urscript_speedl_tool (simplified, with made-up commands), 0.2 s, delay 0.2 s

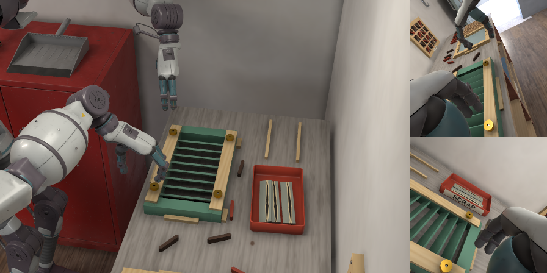R -181 1019 1117, 0 100 0, 97 0 -23, 79, tips 21 8 153, 34 108 155, 9 108 155. L -128 1008 1465, 0 100 1, -16 -1 99, 80, tips 21 -8 154, 34 -108 155, 9 -108 155. Base. Camera 1167, 0 63 78, 100 1 0

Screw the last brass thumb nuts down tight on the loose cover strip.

right: speedl(in_tool([-0.056, -0.027, -0.039, 0.00, 0.00, -0.02]), a=5)
right: rq_move(84)
right: set_thumb([0.000, 0.000, 0.000])
right: set_index([0.000, 0.000, 0.000])
right: set_middle([0.000, 0.000, 0.000])
left: speedl(in_tool([-0.002, 0.036, -0.026, 0.04, 0.02, -0.56]), a=5)
left: rq_move(84)
left: set_thumb([0.000, 0.000, 0.000])
left: set_index([0.000, 0.000, 0.000])
left: set_middle([0.000, 0.000, 0.000])
set_base([0.000, 0.000, 0.00])
